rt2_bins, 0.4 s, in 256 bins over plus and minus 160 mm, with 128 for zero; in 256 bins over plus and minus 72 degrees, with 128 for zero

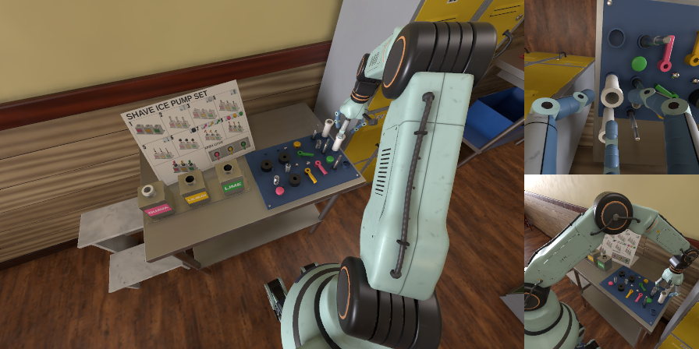R 469 -336 126, 0 0 -100, 42 91 0, 50, tips 0 -33 147, 28 17 146, -29 16 147. Base. Head -21 57. Camera 38 185 703, 51 -20 -84, -36 -93 0

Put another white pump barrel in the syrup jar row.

0 128 128 108 128 128 128 183 128 133 128 125 126 128 131 126 128 128 128 128 128 128
